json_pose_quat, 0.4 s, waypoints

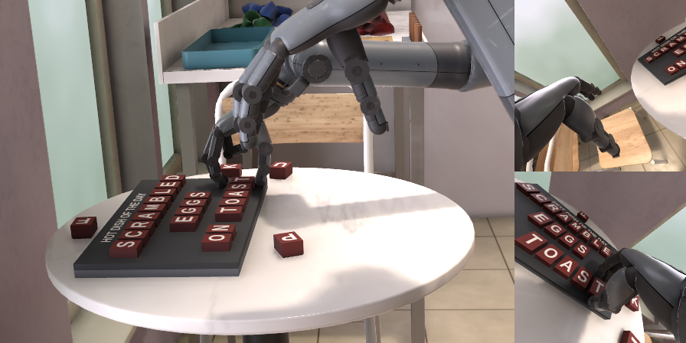R 515 -415 35, 1 2 -100, 100 -8 0, 43, tips 17 18 124, 26 77 125, 6 76 124, -13 41 61. L 426 100 236, 0 0 -100, -100 0 0, 96, tips 17 13 122, 29 -106 123, 6 -107 125, -18 -107 121. Base. Camera 468 872 419, 2 -96 -28, -100 0 -6
{"right": {"position": [0.515, -0.415, 0.035], "rotation": [0.005, -0.734, -0.679, -0.009], "gripper": 0.043, "thumb": [0.017, 0.018, 0.124], "index": [0.026, 0.077, 0.125], "middle": [0.006, 0.076, 0.124], "ring": [-0.013, 0.041, 0.061]}, "left": {"position": [0.426, 0.100, 0.236], "rotation": [0.000, 0.707, -0.707, 0.000], "gripper": 0.096, "thumb": [0.017, 0.013, 0.122], "index": [0.029, -0.106, 0.123], "middle": [0.006, -0.107, 0.125], "ring": [-0.018, -0.107, 0.121]}, "base": [0.000, 0.000, 0.000]}

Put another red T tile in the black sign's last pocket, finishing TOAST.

{"right": {"position": [0.508, -0.418, 0.064], "gripper": 0.063, "thumb": [0.017, 0.006, 0.123], "index": [0.027, 0.085, 0.124], "middle": [0.006, 0.086, 0.124], "ring": [-0.013, 0.040, 0.067]}}
